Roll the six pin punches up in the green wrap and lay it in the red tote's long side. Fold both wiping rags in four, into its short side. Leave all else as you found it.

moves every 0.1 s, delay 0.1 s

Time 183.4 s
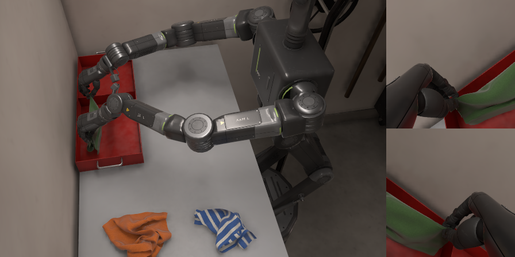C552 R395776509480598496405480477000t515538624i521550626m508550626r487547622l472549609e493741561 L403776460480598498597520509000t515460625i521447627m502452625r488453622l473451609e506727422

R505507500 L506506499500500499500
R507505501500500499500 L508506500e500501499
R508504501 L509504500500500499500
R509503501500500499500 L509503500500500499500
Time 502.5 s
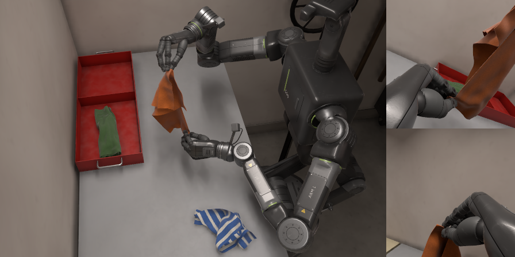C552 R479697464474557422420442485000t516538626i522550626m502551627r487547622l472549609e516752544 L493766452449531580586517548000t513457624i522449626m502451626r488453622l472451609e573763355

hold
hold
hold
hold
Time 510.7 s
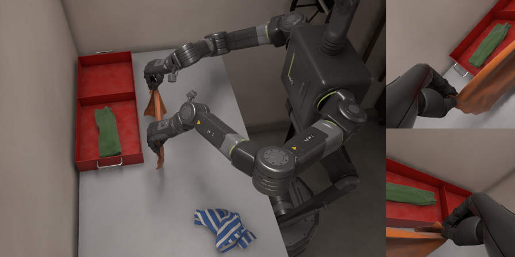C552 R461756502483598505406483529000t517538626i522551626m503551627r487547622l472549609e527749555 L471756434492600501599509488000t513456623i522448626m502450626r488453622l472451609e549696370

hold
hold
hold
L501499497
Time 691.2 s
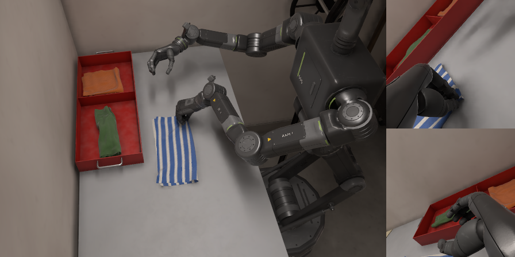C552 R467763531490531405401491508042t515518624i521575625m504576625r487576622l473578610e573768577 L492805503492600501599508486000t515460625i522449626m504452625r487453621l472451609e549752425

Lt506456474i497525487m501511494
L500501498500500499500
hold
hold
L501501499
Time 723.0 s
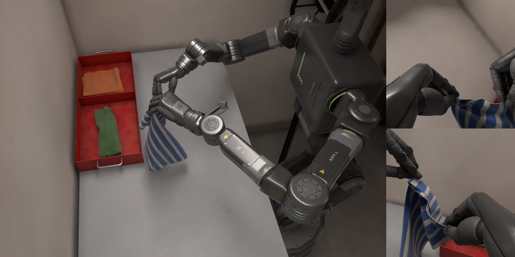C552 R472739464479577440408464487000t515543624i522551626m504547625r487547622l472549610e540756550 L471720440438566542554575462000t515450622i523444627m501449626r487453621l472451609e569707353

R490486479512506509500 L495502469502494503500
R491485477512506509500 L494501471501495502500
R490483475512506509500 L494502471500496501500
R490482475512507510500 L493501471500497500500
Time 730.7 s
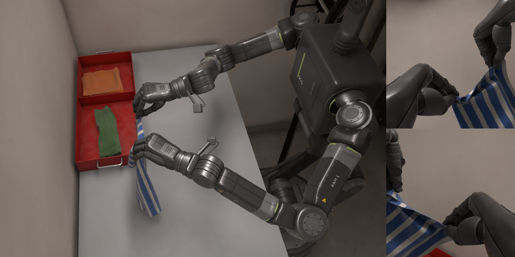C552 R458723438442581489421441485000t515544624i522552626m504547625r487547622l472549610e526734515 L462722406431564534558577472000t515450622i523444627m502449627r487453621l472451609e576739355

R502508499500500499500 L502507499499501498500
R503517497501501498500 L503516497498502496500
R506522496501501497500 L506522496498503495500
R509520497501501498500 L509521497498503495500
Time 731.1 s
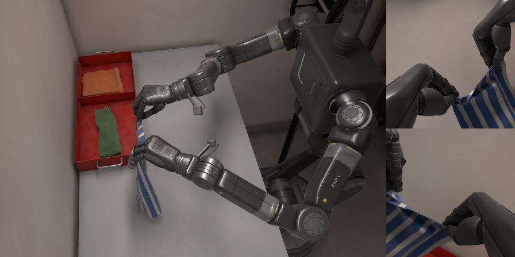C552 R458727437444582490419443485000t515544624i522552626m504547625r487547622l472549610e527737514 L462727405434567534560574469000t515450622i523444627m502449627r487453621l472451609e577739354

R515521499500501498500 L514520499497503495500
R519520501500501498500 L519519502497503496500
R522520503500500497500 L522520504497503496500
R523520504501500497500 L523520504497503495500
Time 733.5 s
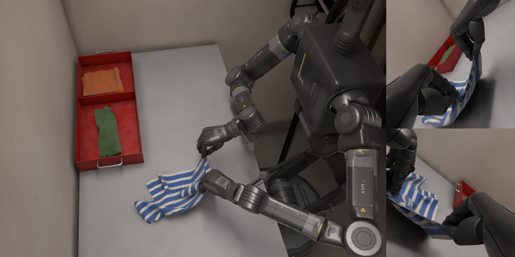C552 R510783441466594494407466484000t515544624i522552626m504547626r487547622l472549610e549770524 L514782408473593526568538437000t514449621i523444627m502449627r487453621l472451609e609737342

hold
hold
R500498502 L499499502
hold
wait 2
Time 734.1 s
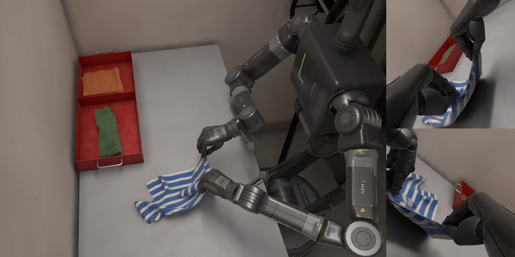C552 R510782441466594494407466484000t515544624i522552626m504547626r487547622l472549610e549770524 L514782408473593526568537436000t514449621i523444627m502449627r487453621l472451609e609737342

hold
R512509504500500498500 L513509504498501499500
R524519508500500497500 L524519508496503497500
R532525510501500496500t505538477 L532524511495505495500
R532522510501500495500 L531521511495505495500
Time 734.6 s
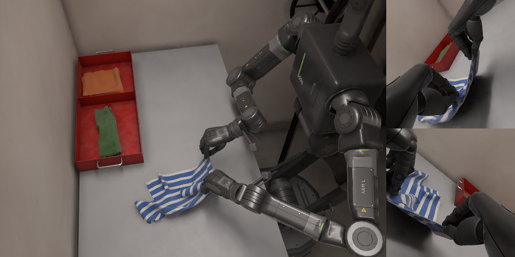C552 R516788442469595494407468484000t515545624i522552626m504547626r487547622l472549610e553774526 L520788410476594523567533433000t514449621i523444627m502449627r487453621l472451609e612737342

R530521509501500495500e514510506 L530521510494505495500
R529520509501500496500e513509507 L529520510494504494500
R529518509501500496500e513509506 L528517510494504494500
R528516510501500496500 L528516510494504494500
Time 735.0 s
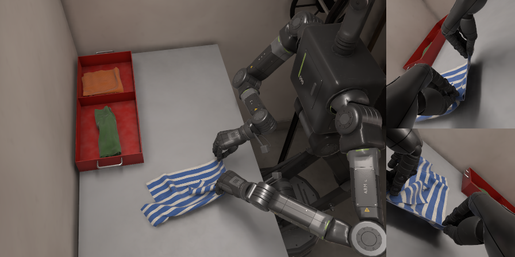C552 R528796446474597496405474483000t516545624i522552626m504547626r487547622l472549610e559778529 L533796413484597517565523427000t514449621i523444627m502449626r487453621l472451609e614736341

R525514509501500496500 L525513509495503496500
R522513507501500497500 L522512508496503497500
R519511507501500497500 L520511507497503497500
R517509507 L518510506497503497500
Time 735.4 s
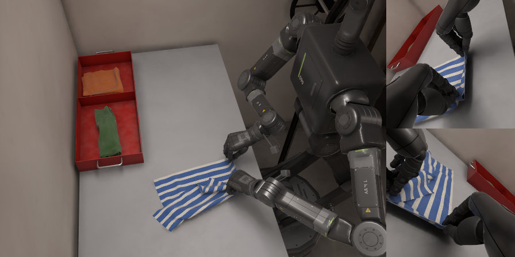C552 R539802448479598496404479483000t516545624i522553626m504547626r487547622l472549610e564781531 L543802416490599511562515423000t514449621i523444627m502449626r487453621l472451609e616737341

R511506505 L511506504
R504502502500500499500
R500500501
hold
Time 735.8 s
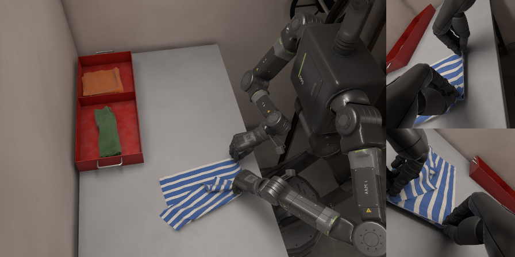C552 R543804450481598497403480483000t516545624i522553626m504547626r487547622l472549610e566782532 L547804417492599510561512422000t514449621i523444627m502449626r487453621l472451609e617737341

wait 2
Rt505536478i496475488l500501500
R500499501t503521488i498486494m501499497r499508501l499506501
R500498502t500494499i500506499m500513500r499519501l498519501
R501498502t499476501i499520499m500522501r500525500l500526500
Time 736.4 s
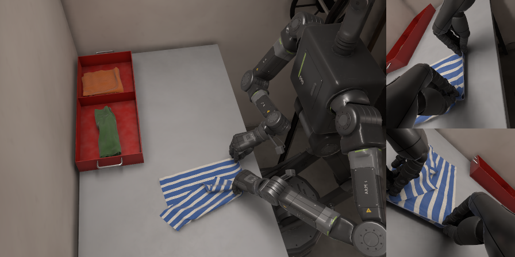C552 R543804450481598497403481483000t516545623i523553626m504549625r487551622l471552610e566782532 L547804417492599510561512422000t514449621i523444627m502449626r487453621l472451609e617737341

Rt499473501i498520500m500525500r500520500l501520499
R501498501t499477501i498518499m500516499r501511499
Rt500491500i499507499m500507499l501504499
R500498501t500499500i500501499
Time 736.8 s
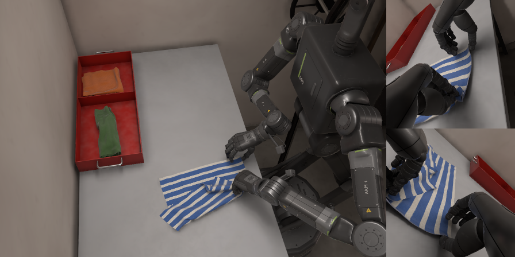C552 R543803450481598497403481483040t515519624i521574625m504574625r487574622l472575610e566782532 L547804417492599510561512422000t514449621i523444627m502449626r487453621l472451609e617737341

R500498501i500499500
R500497501
hold
R499496501
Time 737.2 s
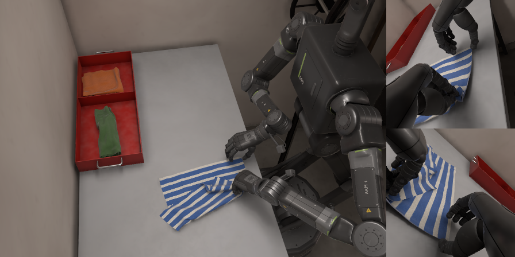C552 R544803450481598497403481483040t515519624i521574625m504575625r487575622l472577609e566782532 L547804417492599510561512422000t514449621i523444627m502449626r487453621l472451609e617737341

R498489502500499500500e493496498
R496481502500497500500e489494498
R487475500500494500500e483491500
R476474498500492499500e479488502
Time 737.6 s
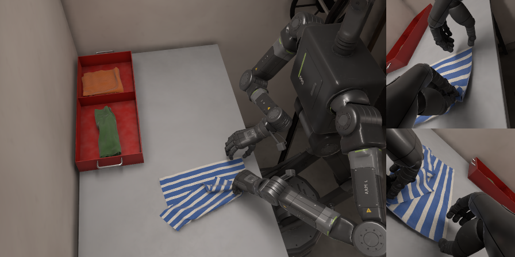C552 R543798450481598496404481480040t515519624i521574625m504575625r487575622l472577609e562780531 L547804417492599510561512422000t514449621i523444627m502449626r487453621l472451609e617737341

R464474495500489499500e473483504
R456475493500488499500e471480504
R452482488501488498500e473479502
R451489484501489498500e476480497
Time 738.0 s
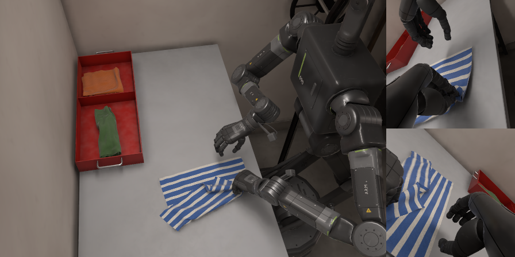C552 R528788448483598494408482466040t515519624i521574625m504575625r488575622l472577609e551773533 L547804417492599510561512422000t514449621i523444627m502449626r487453621l472451609e617737341

R451497480501490498500e479481493
R452502478501491498500e481483489
R453505476501491497500e483482485
R453506476501490497500e484482483
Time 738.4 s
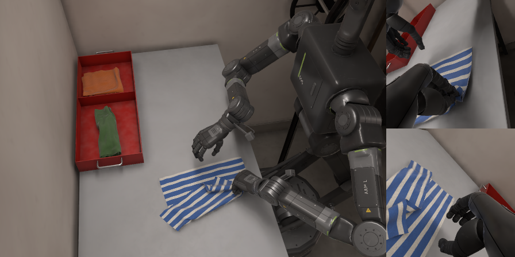C552 R508787440488599495413487453040t515519624i521574625m504575625r488575622l472577609e543765529 L547804417492599510561512422000t514449621i523444627m502449626r487453621l472451609e617737341

R453506476500490498500e484481480
R453506477500491498500
R453506477501491498500
R456505478501492498500
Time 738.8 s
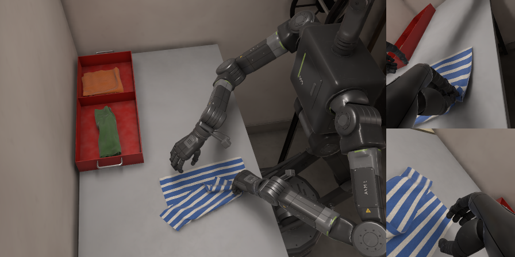C552 R489790430493600495420491441040t515519624i521574625m504575625r488575622l472577609e537756519 L547804417492599510561512422000t514449621i523444627m502449626r487453621l472451609e617737341

R472504486500495499500
R489501495
hold
R501499502500500501500
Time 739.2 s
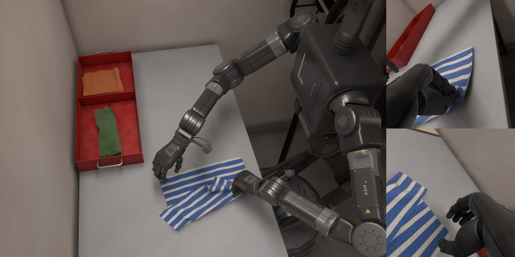C552 R479791425495600495423493436040t515519624i521574625m504575625r488575622l472577609e535752514 L547804417493599510561512422000t514449621i523444627m502449626r487453621l472451609e617737341

hold
hold
hold
R501500501
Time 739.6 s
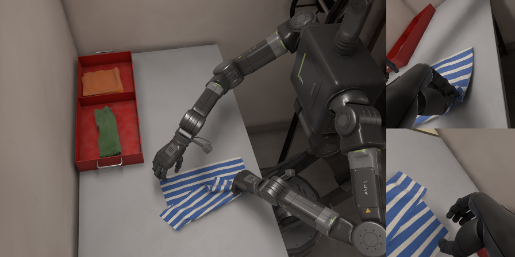C552 R479791425495600496423493436040t515519624i521574625m504575625r488575622l472577609e535752514 L547804417492599510561512422000t514449621i523444627m502449626r487453621l472451609e617737341

R501500501
R501500501
hold
hold
hold
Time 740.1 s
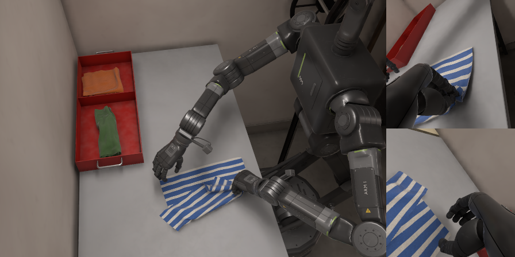C552 R479791425495600496423493436040t515519624i521574625m504575625r488575622l472577609e535753514 L547804417492599510561512422000t514449621i523444627m502449626r487453621l472451609e617737341

hold
L501499503 B500502500
L500499505 B500504500
L500499507 B500506500
L499499508 B500508500
L499499511 B500510500
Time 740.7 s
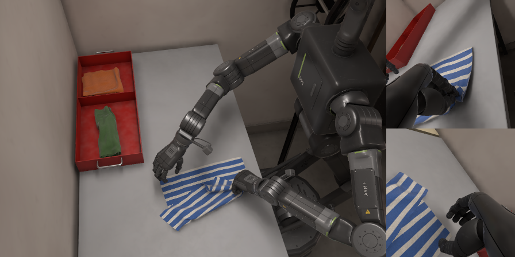C552 R479791423495600496423493436040t515519624i521574625m504575625r488575622l472577609e536753511 L547804417492599510561512422000t514449621i523444627m502449626r487453621l472451609e617739340

L499499512 B500511500
L499499514e493509504 B500513500
L498499515 B500514500
L498499516 B500516500
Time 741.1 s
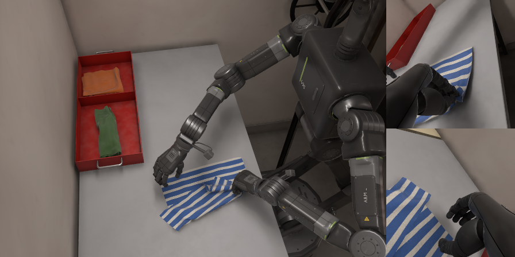C552 R480791418495600496423493436040t515519624i521574625m504575625r488575622l472577609e536753506 L547804417492599509561512422000t514449621i523444627m502449626r487453621l472451609e615743336

L498499517 B500516500
L498499518 B500517499
L498499517 B500516499
L498499518 B500516500
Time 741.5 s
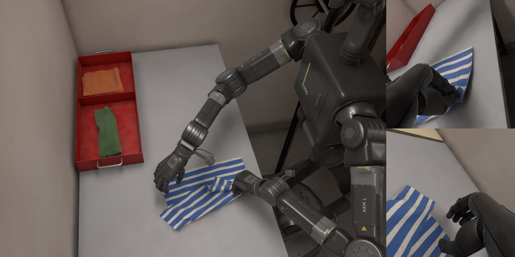C552 R481791412495600496423493436040t515519624i521574625m504575625r488575622l472577609e537753499 L547804417493599510561512421000t514449621i523445627m502449626r487453621l472451609e613749333

L498499517 B500516500
L499499516 B500516500
L499499515 B501515500
L499499514 B501514500
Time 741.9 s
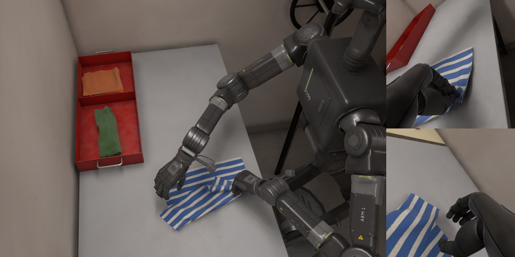C552 R482791405495600496423493436040t515519624i521574625m504575625r488575622l472577609e538753493 L547804416492599510561512421000t514449621i523445627m502449626r487453621l472451609e611755330

L498499513 B500512500
L499499511 B500510500
L500499510 B500508500
L500499508 B500506500
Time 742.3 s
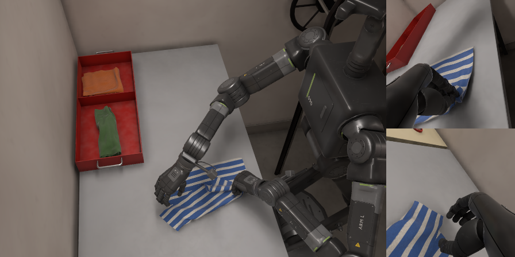C552 R482791400494600496423493436040t515519624i521574625m504575625r488575622l472577609e538753489 L547804416492599510561512421000t514449621i523445627m502449626r487453621l472451609e609758329

L500500506 B500504500
hold
hold
hold
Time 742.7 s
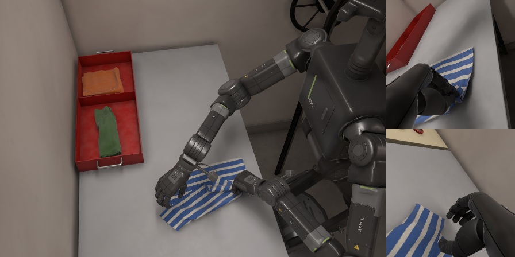C552 R482791399495600496423493436040t515519624i521574625m504575625r488575622l472577609e539753488 L547804416492599510561512421000t514449621i523445627m502449626r487453621l472451609e609759329

L501499501
hold
hold
hold
hold
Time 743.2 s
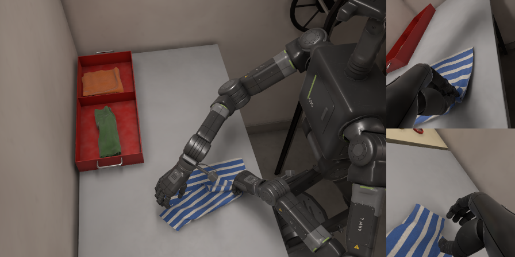C552 R482791399495600496423493436040t515519624i521574625m504575625r488575622l472577609e539753487 L547804416492599510561512421000t514448621i523445627m502448627r487453621l472451609e609759329

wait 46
R497509497501499499500e498495494
R494519493502498498500e497489487
R493524491502497497500e497486483
R494522492502497497500e498487483
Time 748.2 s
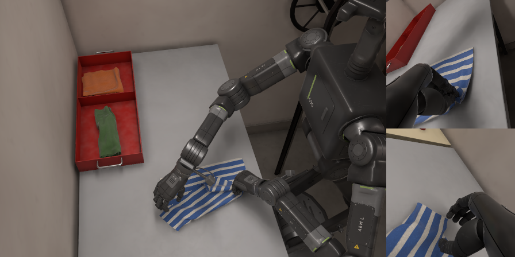C552 R480798397497600498425497434040t515519624i521574625m504575625r488575622l472577609e538749483 L547804416492599510561512421000t514448621i523445627m502448627r487453621l472451609e609759329

R496517496e499492488
R498512499e500496494
R500509500e500498497
R501510501e500499498
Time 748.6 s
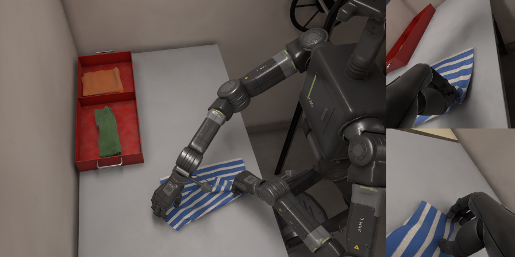C552 R479804395499600499426498433040t515519624i521574625m504575625r488575622l472577609e537747480 L547804416492599510561512421000t514448621i523445627m502448627r487453621l472451609e609759329

R501506501
hold
hold
R500502501t501502500i500498500m500498500r500497500l500497500
R499502501t501504500i500496500m500495500r500495500l500495500
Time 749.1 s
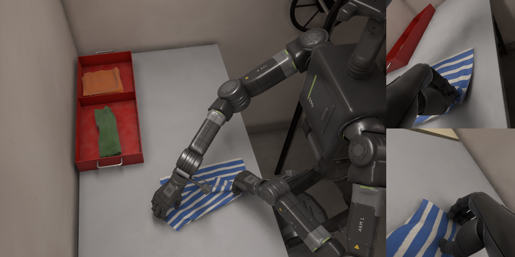C552 R479805395499600499426498433040t514519624i521574625m504575625r488575622l472577609e537746479 L547804417492599510561512421000t514448621i523445627m502448627r487453621l472451609e609759329

R499502500r500495500l500495500e498495498
R499502500i500496500m500495500r500494500l500495500e498494499
R499502500t500504500i500496500m500495500r500494500l500495500e498495499
R499502500t500504500i500496500m500495500r500494500l500495500e499496498
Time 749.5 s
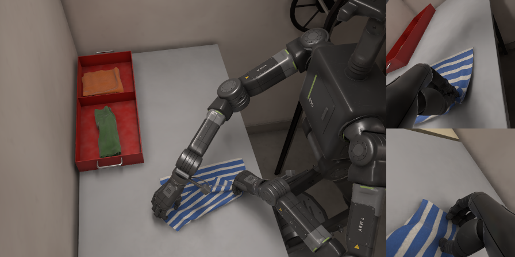C552 R479805395499600499426499433033t515521624i521569625m504569625r488568622l472571609e536744479 L547804417492599510561512421000t514448621i523445627m502448627r487453621l472451609e609759329

R498502500i500496500m500495500r500494500l500495500e499496498
R498502500t501505500i500496500m500495500r500494500l500495500e500496498
Rt501505500i500496500m500495500r500494500l500495500
R499502500t500506500i500496500m500495500r500494500l500495500
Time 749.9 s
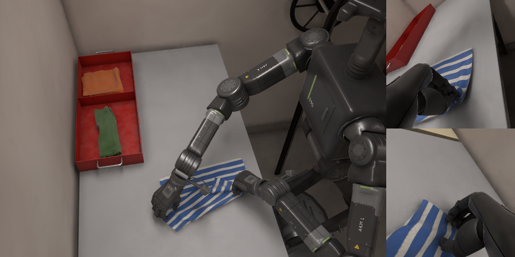C552 R478805394499600499426499433026t515522624i521564625m504563625r488560622l472564609e536742478 L547804417492599510561512421000t514448621i523445627m502448627r487453621l472451609e609759329

R499502500t500506500i500496500m500495500r500494500l501495500
R498502500t500502500i500496500m500495500r500494500l501495500
R498502500i500496500m500495500r500494500l500495500
R498502500i500496500m500495500r500494500l500495500
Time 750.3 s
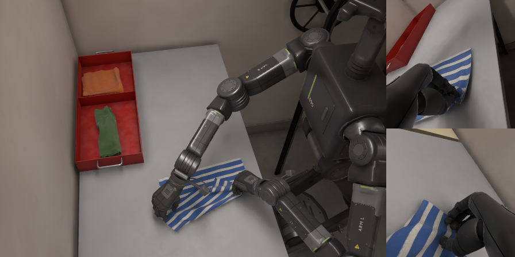C552 R477805394499600499426499433019t515523625i521559625m504556625r487553622l473558609e536742476 L547804417492599510561512421000t514448621i523445627m502448627r487453621l472451609e609759329

Ri500496500m500495500r500495499l500495500
Ri500495500m500495500l500495500
Ri500495500m500495500l500495500
Ri500495500m500495500
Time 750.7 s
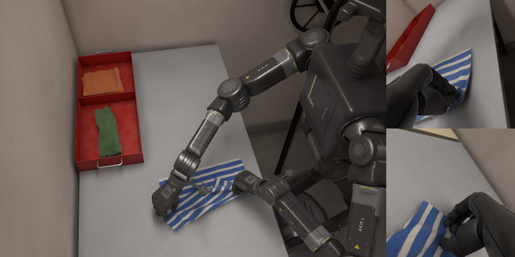C552 R477805393499600499426499433015t515522625i521554625m504550626r487547621l472552609e536742476 L547804417492599510561512421000t514448621i523445627m502448627r487453621l472451609e609759329

Ri500495500
Ri500495499
Rt501516497i500495498m501497498
Rt503532491i499489495m501493496
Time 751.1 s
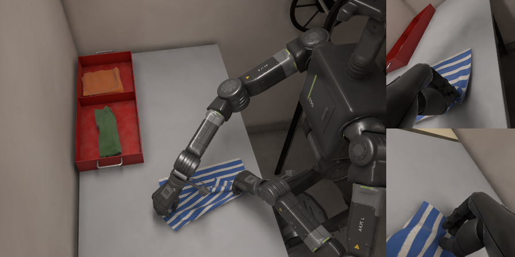C552 R477805393499600499426499433010t515522625i521548625m504547626r487547621l472549609e536742476 L547804417492599510561512421000t514448621i523445627m502448627r487453621l472451609e609759329

Rt505544482i498484491m501490494
Rt505542480i498484491m501490494
R500502501i498482490
Rt505540479
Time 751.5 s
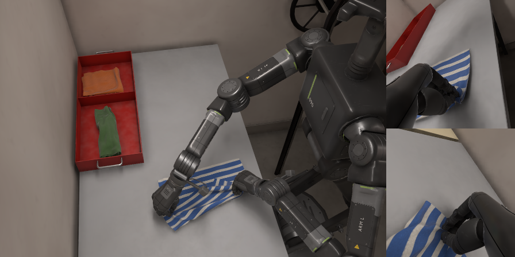C552 R477805393499600499426498433000t516533624i521546624m505546625r487547621l472549609e536742476 L547804417492599510561512421000t514448621i523445627m502448627r487453621l472451609e609759329

Rt505540479
Rt505541479i497479489
hold
R501500503i497479488
R502496504500501500500t505542478
R503493506
